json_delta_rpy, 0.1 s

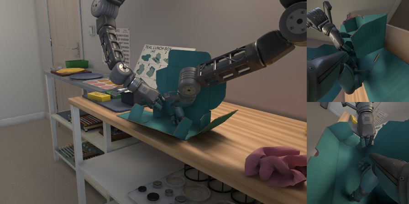R -36 -4 875, 12 -4 -99, 44 90 2, 84, tips 10 -4 123, 20 98 124, 4 93 125, -12 95 122. L -5 149 897, 64 4 -77, -7 100 0, 0, tips 17 -37 106, 20 -51 107, 6 -45 63, -10 -42 56. Base. Camera -777 -700 1250, 64 72 -27, 75 -66 0

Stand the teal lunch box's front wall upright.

{"right": {"grip": 0.72}}
